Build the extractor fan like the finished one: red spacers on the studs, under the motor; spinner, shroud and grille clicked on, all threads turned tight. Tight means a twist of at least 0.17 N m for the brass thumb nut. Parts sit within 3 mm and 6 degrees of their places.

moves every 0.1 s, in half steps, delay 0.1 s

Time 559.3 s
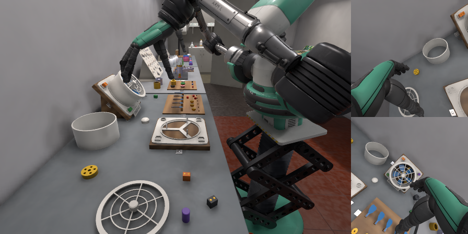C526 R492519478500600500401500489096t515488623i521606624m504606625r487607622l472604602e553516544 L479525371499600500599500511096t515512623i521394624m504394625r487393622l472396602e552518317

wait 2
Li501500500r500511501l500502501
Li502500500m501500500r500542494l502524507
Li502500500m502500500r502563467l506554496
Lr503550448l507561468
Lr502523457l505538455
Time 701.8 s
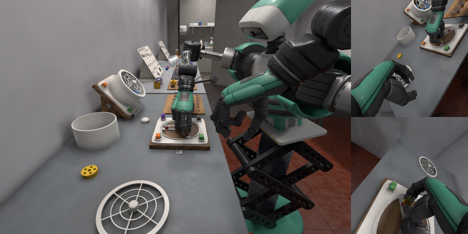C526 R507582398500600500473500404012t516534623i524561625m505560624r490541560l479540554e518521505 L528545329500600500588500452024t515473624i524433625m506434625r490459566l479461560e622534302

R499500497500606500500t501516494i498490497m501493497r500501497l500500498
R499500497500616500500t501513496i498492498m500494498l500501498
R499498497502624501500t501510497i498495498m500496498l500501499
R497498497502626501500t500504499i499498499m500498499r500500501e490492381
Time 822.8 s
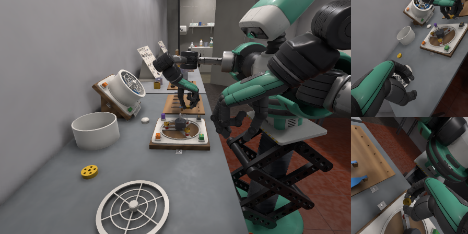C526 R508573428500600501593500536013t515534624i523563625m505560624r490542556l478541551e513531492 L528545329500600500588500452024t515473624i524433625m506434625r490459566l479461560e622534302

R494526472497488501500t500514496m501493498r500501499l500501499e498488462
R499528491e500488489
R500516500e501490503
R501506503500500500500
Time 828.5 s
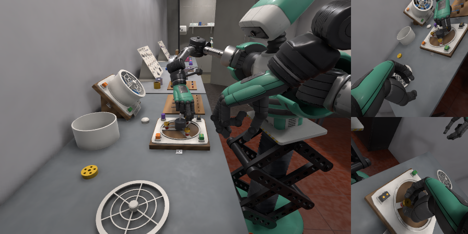C526 R508581422500600500532500405020t514529624i524564625m506564625r490542557l478541551e526519521 L528545329500600500588500452024t515473624i524433625m506434625r490459566l479461560e622534302

R501500498500380500500r500499505l501499504e451530415
R501498498500376500500t501499500e455518399
R503498499500374500500r500500503l501499503e462508392
R503498499500374500500t501502500i499499500m500497500r500500505l500500505
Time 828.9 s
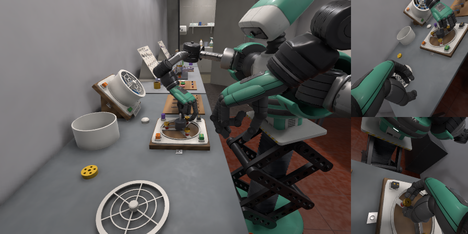C526 R508581422500600500592500460023t515528624i524565625m506566625r490540562l479539555e518524506 L528545329500600500588500452024t515473624i524433625m506434625r490459566l479461560e622534302

R501502498502374501500t500504500i499497500m500495500l500500504e482504397
R500500500502384501500m500496500e492490410
R500500500502426501500t500499500i500497500
R499498502502478501500t500506499i500499500m500498499r500500499l500500499
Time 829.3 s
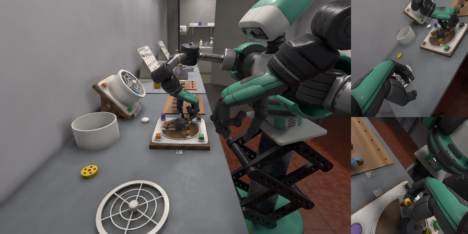C526 R508581421501600500591499541017t515530624i523563625m506562625r490540566l478539560e513525486 L528545329500600500588500452024t515473624i524433625m506434625r490459566l479461560e622534302

R499500502502544501500t502517495i499494498m500493497r500500497l501500497
R498500504502594501500t502519494i499493498m500492497e505504567
R500500504500620500500t503518493i499492497m499492496r500500497l501501497
R501498503500626500500t504520493i499492497m499492496r500500497l501501497e523494607
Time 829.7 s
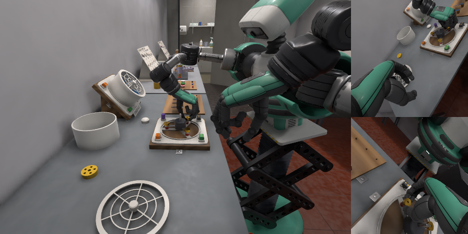C526 R508582421500600500600500505013t514533624i523562625m507560625r490540563l479539557e514525489 L528546329500600500588500452024t515473624i524433625m506434625r490459566l479461560e622534302

R501498503500628500500t504521492i498491496m499491495
R501498503500628500500t503517494i499493498m500493497l500500499e543480606
R501500503498628499500t501506498i500497499m500498499r500500501l500500501
R500500500498618499500t500499500i501500500m500501500e551464581
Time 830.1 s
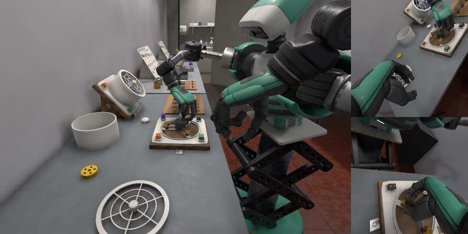C526 R508582422499600501566501425013t514533623i523562624m506560624r490540561l479540555e520523510 L528545329500600500588500452024t515473624i524433625m506434625r490459566l479461560e622534302

R500498500496576498500t500498500i500501500m500501500
R500498500498524499500t500498500i500502500m500501500
R498500499500458500500t501499500
R501500498500406500500e458532439
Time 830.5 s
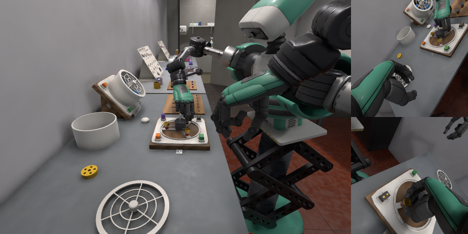C526 R508582422500600500531500405018t513530623i524564624m506562624r490540562l479540556e526519521 L528545329500600500588500452024t515473624i524433625m506434625r490459566l479461560e622535302

R503500499500380500500e450530412
R503498499500374500500e455516399
R503500499500374500500i500499500
R501500498500374500500t501498501i500500501m500502501r500500504l500499504e473504392
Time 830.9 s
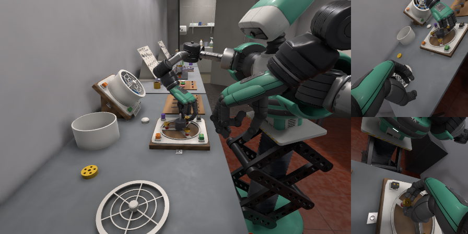C526 R508581422500600500592500460019t514530624i524564624m506562624r490540562l479540556e518524506 L528545329500600500588500452024t515473624i524433625m506434625r490459566l479461560e622535302

R500500500500376500500i500498501
R500500500501384503500i500497501e492492414
R500502500501424503500t501511498i499496499m500495499r500501500l500501500
R499500502501478503500t500503500i500498500m500498500r500501500l501500500
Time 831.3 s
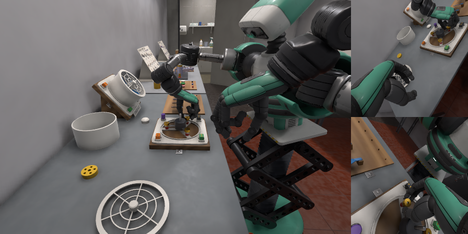C526 R508581421501600499591500542020t515528624i524562626m506564625r490540566l479539560e513525486 L528546329500600500588500452024t515473624i524433625m506434625r490459566l479461560e622534302

R498500504502544501500t501506499i499496499m500498499
R499500502502596501500t502514495i498490497m500495497r500500498l500500498e506502565
R499500502500620500500t504523491i498487495m500491495r500500497l500500497
R499498502500626500500t504520493i498489496m500493497e522494604
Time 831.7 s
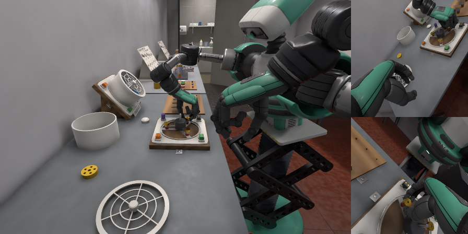C526 R508582421500600500600500505014t514532624i524561625m506561624r490541565l479539558e514525489 L528545329500600500588500452024t515473624i524433625m506434625r490459566l479461560e622534302

R501498503499628497500i498488496m500492497r500500497l501501497e533486609
R501498503499628497500t505520493r500500497
R499498502498628499500t505519493l501501498e551472601
R500498500498620499500t505517495i498489497m499494498r500500497l500500498
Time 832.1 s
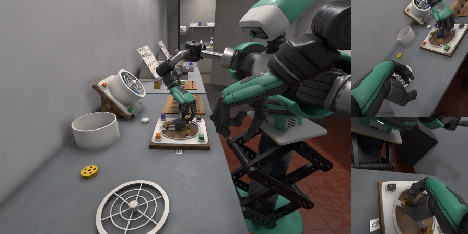C526 R508582422500600501566500425013t513533624i524561625m507560624r490541561l479540555e520523510 L528545329500600500588500452024t515473624i524433625m506434625r490459566l479461560e622534302

R500498500498578499500t505515495i498491497l500500498
Rt505513496m499495498r500501497l500500498
Rt504509498i499493498m500498499l500501498
Rt503506499i500495499m501500500r499501498
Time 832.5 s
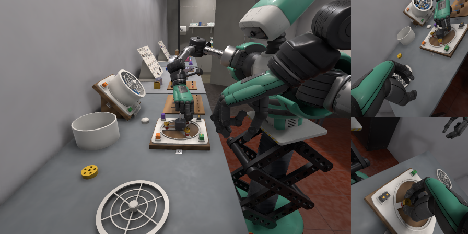C526 R508582422501600500527500404013t514532624i523561626m506560624r491541558l479540552e527519521 L528545329500600500588500452024t515473624i524433625m506434625r490459566l479461560e622534302

Rr499501499
Rt502505498
Rt501503499i499497499
Rt499500500i499500500r501500500
Rt500499500i500501500m499501500
Rt500499500i500502500m499502500
Rt501498500i500502500m500503500
Rt501497500i500503500m500503500
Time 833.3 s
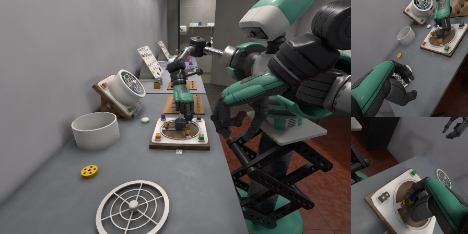C526 R508582421500600500527500404018t514530624i524563626m506562625r491542557l479541551e527519521 L528545329500600500588500452024t515473624i524433625m506434625r490459566l479461560e622534302

Ri500503500r499499501l500500501
Rt500499500r500498503l500498503
R500500500500474500500i500501499m500501500r499499506l500498505
R500498500500426500500r500500504l500499503e468524457
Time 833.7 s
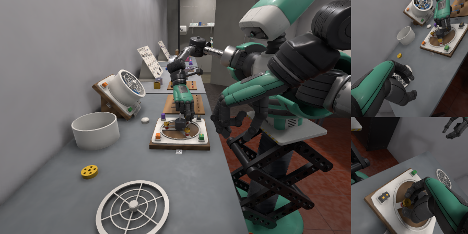C526 R508582422500600500528500404023t515527624i524566626m506565625r491540559l478540553e527519521 L528545329500600500588500452024t515473624i524433625m506434625r490459566l479461560e622534302

R500500500500390500500m500501501r500500503l500500502
R501500498500376500500r500500502l500500502e451526404
R501502498500374500500e457516394
R501500498500374500500r500500502
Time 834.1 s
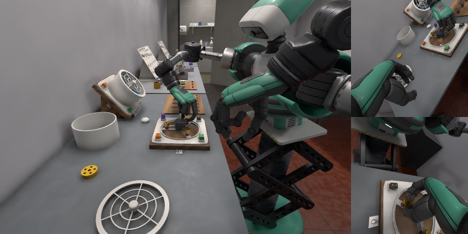C526 R508582422500600500587500450024t515527624i524566625m506566625r490540563l478539557e519524508 L528546329500600500588500452024t515473624i524433625m506434625r490459566l479461560e622534302

R503500499500376500500t500505500i500496500m500495500r500500503l501500503e477502393
R503500499502376501500l501500502
R500498500501402503500i500496500e494492426
R500500500502448501500t500503499i499500500m500499499
